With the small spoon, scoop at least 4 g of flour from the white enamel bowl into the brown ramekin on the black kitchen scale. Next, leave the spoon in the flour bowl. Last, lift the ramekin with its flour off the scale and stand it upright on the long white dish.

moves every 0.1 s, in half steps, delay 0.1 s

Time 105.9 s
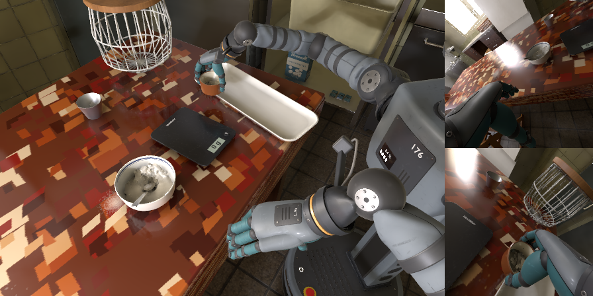C549 R493650454499600500415499553069t516504626i521588626m504588625r487586622l474584611e575622460 L521626307500600500599500485096t515512623i521394624m504394625r487393622l472396602e585591249

R534498532500510498500e538388502
R535496536500512500500e533430497
R534504538502512500500e528452496 L502498500500502500500
R539518544502514500500
R539530544500514500500 L502500498
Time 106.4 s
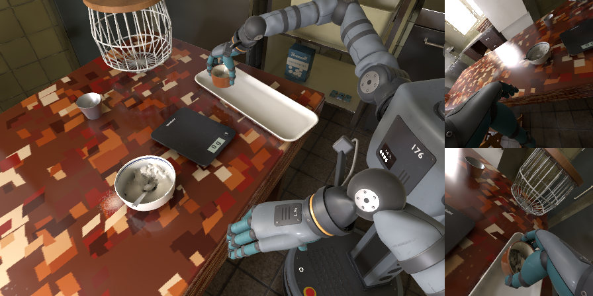C549 R501651464499600500422499562069t516504626i521588626m504588625r487586622l474584611e587595462 L521626307500600500599500484096t515512623i521394624m504394625r487393622l472396602e585591249

R531534534500510500500
R520536521500506500500
R512532511
R505526503502502498500
R504520499
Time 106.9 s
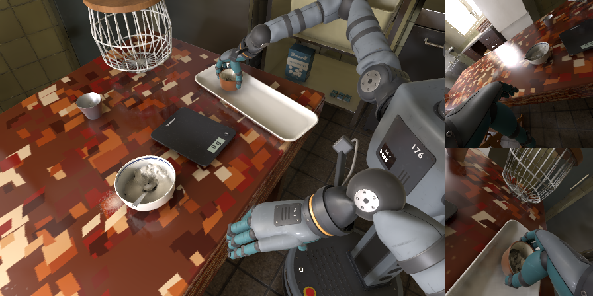C549 R507661471499600500426500568069t516504626i521588626m504588625r487586622l474584610e591591461 L521626307500600500599500484096t515512623i521394624m504394625r487393622l472396602e585591249

R502514498
R502506498
R504502499
hold
hold
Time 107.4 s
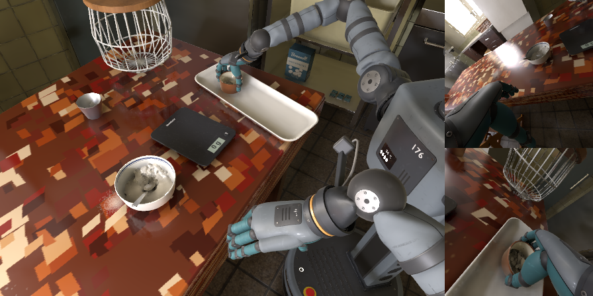C549 R507663471500600501427499568069t516504625i521588626m504588625r487586622l473585610e590593462 L521626307500600500599500484096t515512623i521394624m504394625r487393622l472396602e585591249

hold
hold
R502502498498500500500t499506501i500497501m500496500l499502499
Rt500501500i500499500m500499500r500499500l500501500
Rt500499500i500501500m500501500r500501500
